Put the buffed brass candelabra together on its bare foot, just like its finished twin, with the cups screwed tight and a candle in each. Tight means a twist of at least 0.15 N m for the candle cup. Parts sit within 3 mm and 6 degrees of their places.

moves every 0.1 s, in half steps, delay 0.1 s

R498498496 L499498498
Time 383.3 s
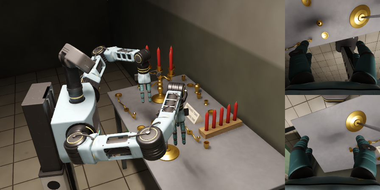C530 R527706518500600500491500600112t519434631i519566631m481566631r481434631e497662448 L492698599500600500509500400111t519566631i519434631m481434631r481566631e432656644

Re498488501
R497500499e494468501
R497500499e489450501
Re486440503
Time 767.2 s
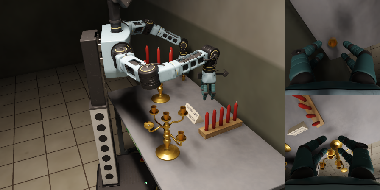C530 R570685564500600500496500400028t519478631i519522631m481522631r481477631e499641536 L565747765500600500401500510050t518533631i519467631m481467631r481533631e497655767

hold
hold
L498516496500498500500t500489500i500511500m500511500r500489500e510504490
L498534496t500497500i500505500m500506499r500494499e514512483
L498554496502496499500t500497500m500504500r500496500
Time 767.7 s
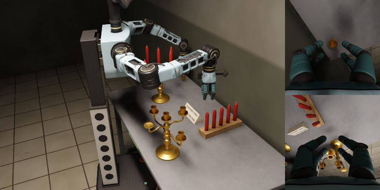C530 R570685564500600500496500400028t519478631i519522631m481522631r481477631e499641536 L565748764500600500400500510038t518527631i519473631m481473631r481527631e498655766

L498564496t500495500i500505500m500505500r500495500
L498560496t500495500
L498550496t500495500
L497532499t500496499i500506499m500506498r500493498
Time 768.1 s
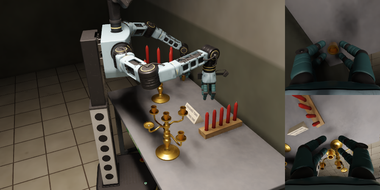C530 R570685564500600500496500400028t519478631i519522631m481522631r481477631e499641536 L565758764500600500400500508030t518523631i519477631m481477631r481523631e501660763

Lt500491498i500513497m500514496r500486496
Lt501500500i500500501m500499500r500501500
Lt500503501i500497501m500496501
hold
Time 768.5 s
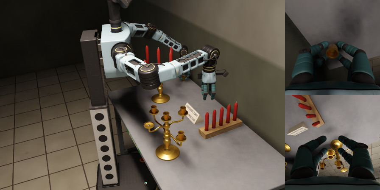C530 R570685564500600500496500400028t519478631i519522631m481522631r481477631e499641536 L565760764500600500400500508023t519520631i519481631m481481630r481519630e501662762

Lm500497501
Lt500495500i500505500m500503500r500496500
Lt500495500i500505500m500504500
Lt500495500
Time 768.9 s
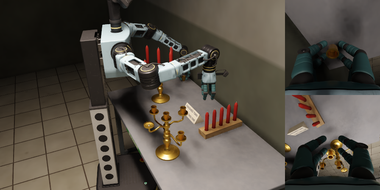C530 R570685564500600500496500400028t519478631i519522631m481522631r481477631e499641536 L565760764500600501400500508020t518518631i519482631m481481631r481519631e501662762

Lt500495500i500505500m500504500r500496500
Lt500495500i500505500m500504500r500496500
Lt500495500i500505500r500496500
Lt500495500i500505500m500504500r500496500
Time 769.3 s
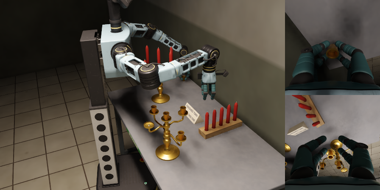C530 R570685564500600500496500400028t519478631i519522631m481522631r481477631e499641536 L565760764500600501400500508009t518512631i519488631m481485631r481515631e501662762

Lt500495500i500505500m500504500r500495500
Lt500495500i500505500m500504500r500495500
Lt500495500i500505500m500499500r500501500
Lt500499499i500501499m500501499r500498499
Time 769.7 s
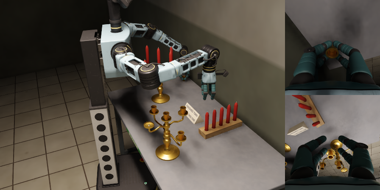C530 R570685564500600500496500400028t519478631i519522631m481522631r481477631e499641536 L565760764500600501400500508000t518507632i519492631m481486631r481513632e501662762

Lt500495497i500508496m500509497r500491496
Lt500492495i500513493m500515494r500485493
Lr500486494
L497496499
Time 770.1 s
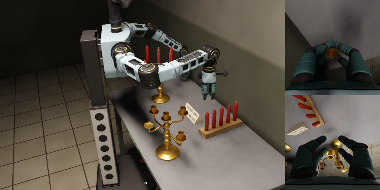C530 R570685564500600500496500400028t519478631i519522631m481522631r481477631e499641536 L565760764500600501400500508000t519506630i519494630m481490630r481509630e501662762

L497480499
L497458499500498500500i500512494
L497422499500490500500t500493497m500512495r500488495
L495392496500480500500i500513494e475440537
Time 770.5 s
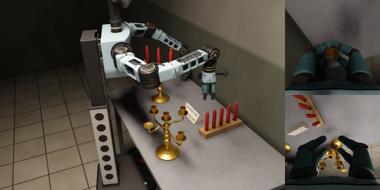C530 R570685564500600500496500400028t519478631i519522631m481522631r481477631e499641536 L565755764500600501400500507000t519506630i519494630m481490630r481509630e500659764

L492368490500470500500t499491496i500515493m500514494r500486494e469428540
L489358483498464501500t499490495i500516491m500515492r500484492
L484360470498462501500i500517491
L478368455498462501500m500515492
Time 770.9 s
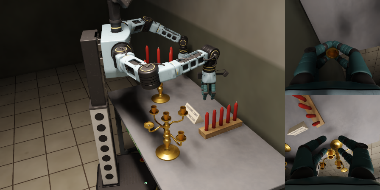C530 R570685564500600500496500400028t519478631i519522631m481522631r481477631e499641536 L564735762501600501400501491000t519505630i519494630m481492629r481508630e494648771

L477380433499464503500
L483390416499464503500
L503398405499464503500
L521406406499464503500e540466473
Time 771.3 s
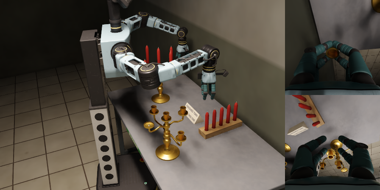C530 R570685564500600500496500400028t519478631i519522631m481522631r481477631e499641536 L562718751501600501404501472000t519505630i519494630m481492629r481508630e491642773

L533420418500470500500e546468468
L532440437500476500500
L520462462
hold
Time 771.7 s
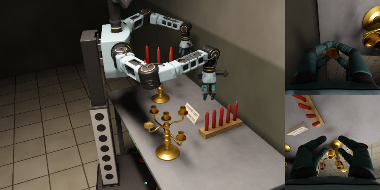C530 R570685564500600500496500400028t519478631i519522631m481522631r481477631e499641536 L567707740500600501409500458000t519505630i519494630m481492629r481508630e497638769

hold
hold
hold
hold
hold
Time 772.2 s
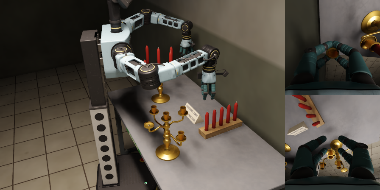C530 R570685564500600500496500400028t519478631i519522631m481522631r481477631e499641536 L567706739500600501409500458000t519505630i519494630m481492629r481508630e497638768

B500496493
B499490482
B498482468
B497475455
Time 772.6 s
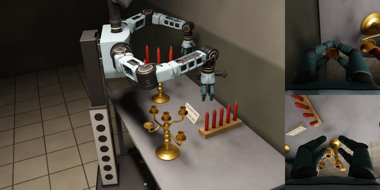C530 R566685556500600499491499400028t519478631i519522631m481522631r481477631e494641530 L571707731500600500408500462000t519505630i519494630m481492629r481508630e503638762

B496468443
B494463434
B493459427
B493457422
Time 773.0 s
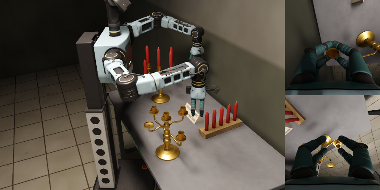C530 R545685520500600500473500404028t519478631i519522631m481522631r481477631e469641508 L582707691500600500402500479000t519505630i519494630m481492629r481508630e520638735

B493456419
L497498499 B493456420
B493458423
B494461429
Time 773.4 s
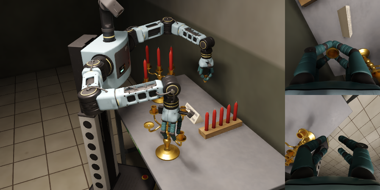C530 R510685483500600500453500412028t519478631i519522631m481522631r481477631e434641488 L584706641500600501400500502000t519505630i519494630m481492629r481508630e534638698

B495465437
B496471447
B497477458
B498484471
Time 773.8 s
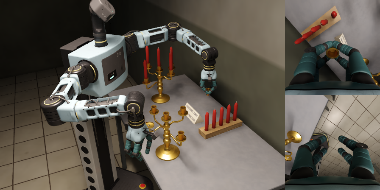C530 R481685461500600500439500421028t519478631i519522631m481522631r481477631e407641479 L579706606501600501402500517000t519505630i519494630m481492629r481508630e539638671

B499492486
hold
hold
hold
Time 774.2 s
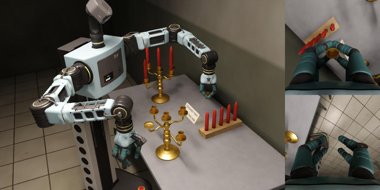C530 R477685459500600500437500422028t519478631i519522631m481522631r481477631e403641478 L578707601500600500402500520000t519505630i519494630m481492629r481508630e539638666

hold
hold
L481492494500496500500
L465488490500492500500
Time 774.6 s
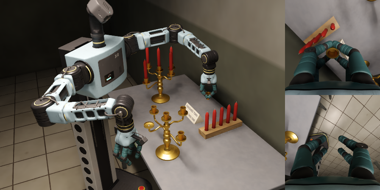C530 R477685459500600500437500422028t519478631i519522631m481522631r481477631e403641478 L578706601500600500402500519000t519505630i519494630m481492629r481508630e539638666

L437478477500484500500
L411468467500476500500
L390460458500470500500
L377456451500468500500
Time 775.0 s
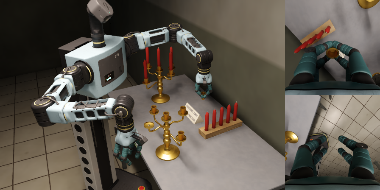C530 R477685459500600500437500422028t519478631i519522631m481522631r481477631e403641478 L567703597501600500400501509000t519505630i519494630m481492629r481508630e539636667

L374456449500466500500e503476480
L373458447498466501500e504472470
L373460444499466503500e506472458
L375460439499466503500e508472443
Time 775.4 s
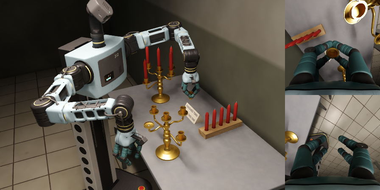C530 R477685459500600500437500422028t519478631i519522631m481522631r481477631e403641478 L548696588501600500400501491000t519505630i519494630m481492629r481508630e539632664

L377462433499466503500e507470425
L377464426501466502500e506468415
L381468421500466500500e502468403
L383470416498466501500e496470393
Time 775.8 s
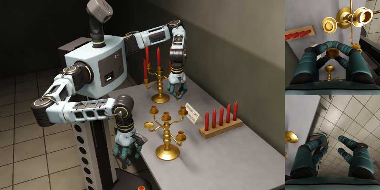C530 R477685459500600500437500422028t519478631i519522631m481522631r481477631e403641478 L530691577501600501404501474000t519505630i519494630m481492629r481508630e540627652

L387472411498466501500e489472385
L392476407498466501500e481476378
L394480403499466503500e472480374
L395486400498466501500e463484374
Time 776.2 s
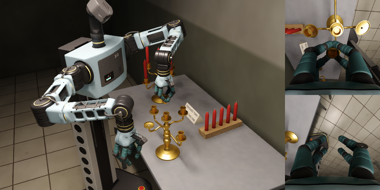C530 R477685459500600500437500422028t519478631i519522631m481522631r481477631e403641478 L513687563501600501410501457000t519505630i519494630m481492629r481508630e538623634

L399498403498466501500e456490378
L406510408498468501500
L425524430498472501500
L449530453496480502500
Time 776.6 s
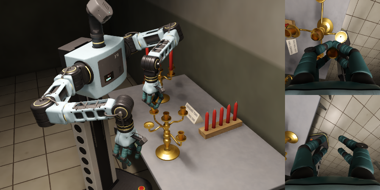C530 R477685459500600500437500422028t519478631i519522631m481522631r481477631e403641478 L499688548501600502419501442000t519505630i519494630m481492629r481508630e531622616

L473526476496488500500
L488516491
hold
hold
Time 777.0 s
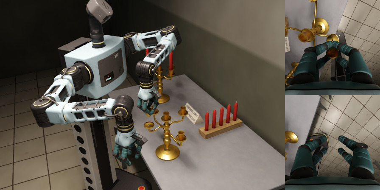C530 R477685459500600500437500422028t519478631i519522631m481522631r481477631e403641478 L496691545500600500422500438000t519505630i519494630m481492629r481508630e530624613

hold
hold
hold
hold
hold
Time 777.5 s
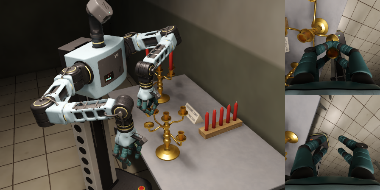C530 R477685459500600500437500422028t519478631i519522631m481522631r481477631e403641478 L496691545500600500422500438000t519505630i519494630m481492629r481508630e530624613

hold
L500498504
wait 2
L499512507500492500500
L498526508500486500500
L497542511499482498500
L497552511499480498500
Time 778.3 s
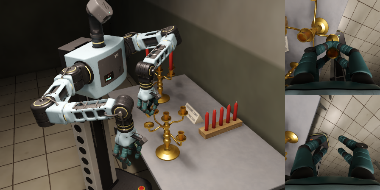C530 R477685459500600500437500422028t519478631i519522631m481522631r481477631e403641478 L496693545500600500424500435000t519505630i519494630m481492629r481508630e530625613

L496552509
L497546506
L497530504500496500500
hold
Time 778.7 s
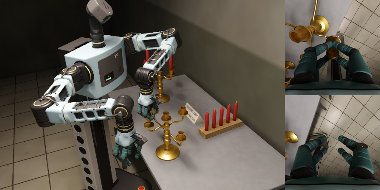C530 R477685459500600500437500422028t519478631i519522631m481522631r481477631e403641478 L495701546501600500429501429000t519505630i519494630m481492629r481508630e530628612

hold
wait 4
L501500502
L501504502497500499500
L501508502
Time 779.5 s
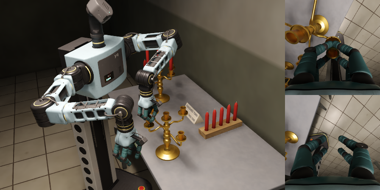C530 R477685459500600500437500422028t519478631i519522631m481522631r481477631e403641478 L495703546501600500430501429000t519505630i519494630m481492629r481508630e530628611

L499512503
L499514503501500502500
L498516501
hold
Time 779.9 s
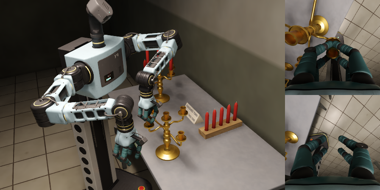C530 R477685459500600500437500422028t519478631i519522631m481522631r481477631e403641478 L495705546501600499430500429000t519505630i519494630m481492629r481508630e531629611

L499506503501500502500
hold
hold
hold
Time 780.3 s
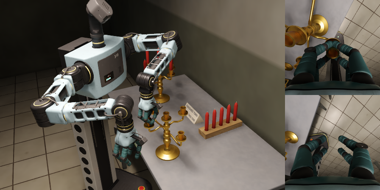C530 R477685459500600500437500422028t519478631i519522631m481522631r481477631e403641478 L495706546500600500430500429000t519505630i519494630m481492629r481508630e531630611

L500502504500520500500e498500496
L500502504500542500500
L500500504500582500500m500514493
L500500504500614500500e502510499
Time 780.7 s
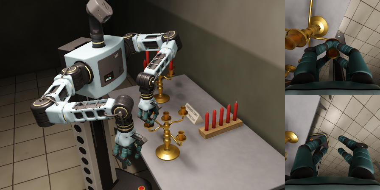C530 R477685459500600500437500422028t519478631i519522631m481522631r481477631e403641478 L495706546500600500419500442000t519505630i519494630m481492629r481508630e531630611

L500500504500638500500
L500500504500650500500
L500500504500654500500e502514499
L500500504500656500500
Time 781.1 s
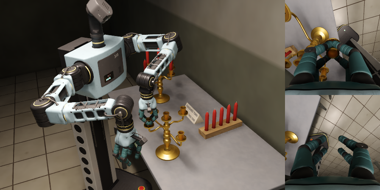C530 R477685459500600500437500422028t519478631i519522631m481522631r481477631e403641478 L495706546500600500401500512000t519505630i519494630m481492629r481508630e531632611

L500500504500656500500
L500500504500658500500t499490495e502512499
L500500504500658500500
L502500504502658499500
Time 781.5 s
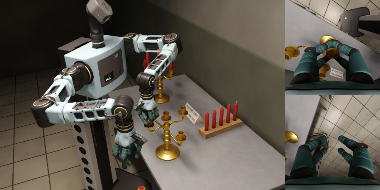C530 R477685459500600500437500422028t519478631i519522631m481522631r481477631e403641478 L495706546500600500441500581000t519505630i519494630m481492629r481508630e532634612

L502500504502656499500e502514499
L502500504502656499500
L503500505500656500500e499506498
L503500505500656500500
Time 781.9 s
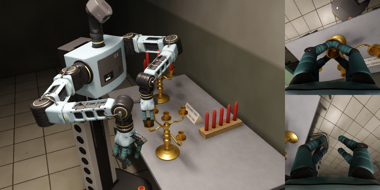C530 R476685459500600500437500422028t519478631i519522631m481522631r481477631e403641478 L495706546500600500519500598000t519505629i519494630m481492629r481507629e532636612

L502500504500656500500
L502500504500656500500
L502500504500658500500e498506496
L502500504500658500500
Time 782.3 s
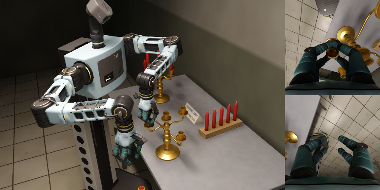C530 R477685459500600500437500422028t519478631i519522631m481522631r481477631e403641478 L495706546500600500585500553000t519505629i519494630m481492629r481507629e532637612

L502500504500658500500
L502500504500656500500e499504498
L502500504500656500500
L502500504499656498500
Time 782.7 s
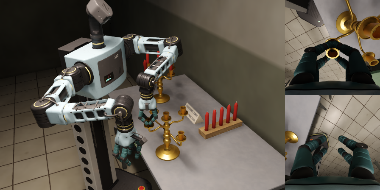C530 R477685459500600500437500422028t519478631i519522631m481522631r481477631e403642478 L495706546499600500597501474000t519505629i519494630m481492629r481507629e532638612

L502500504499656498500e501506497
Re500494500 L502500504500656500500
L502500504500654500500e498500496
L502500504500654500500
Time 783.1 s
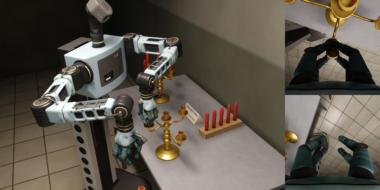C530 R477685459500600500437500422028t519478631i519522631m481522631r481477631e403641478 L495706546500600501546501411000t519505629i519494630m481492629r481507629e532639612

L501500502498656501500
L501500502498648501500
L501500502498610501500
L501500502500566500500
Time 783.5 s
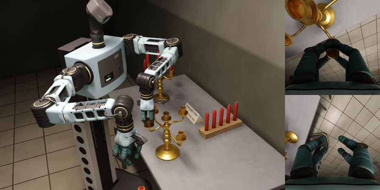C530 R477685459500600500437500422028t519478631i519522631m481522631r481477631e403642478 L495706546500600500472500404000t519505629i519494630m481492629r481507629e533640612

hold
hold
hold
hold
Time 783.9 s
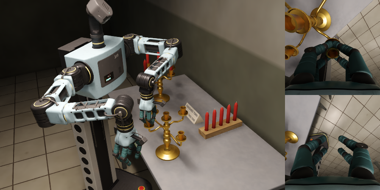C530 R477685459500600500437500422028t519478631i519522631m481522631r481477631e403642478 L495706546500600501459501409000t519505629i519494630m481492629r481507629e532640612

L502500504500494500500i500516491
L501500502500488500500t499496497i500510494m500508496r500491495e500494500
L501500502500472500500t499506500i500497499m500498500r500502499
L501500502500452500500t499512502i500488502m500490502r500510502
L501500502500416500500t499512502i500487502m500490502r500511502
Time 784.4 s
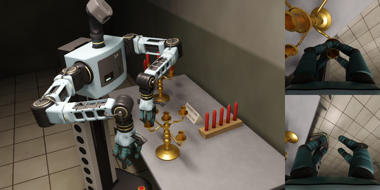C530 R477685459500600500437500422028t519478631i519522631m481522631r481477631e403641478 L495706546500600501466501406000t519508629i519493629m481490629r481509629e532639612

L501500502499384498500t500511502i500487502m500490502r500511502e501498502
L499498503499362498500t500504501i500494501m500495501r500507501
L497498504499352498500i500499500m500499500r500502500e500492500
L497498504500348500500t500499500r500499500
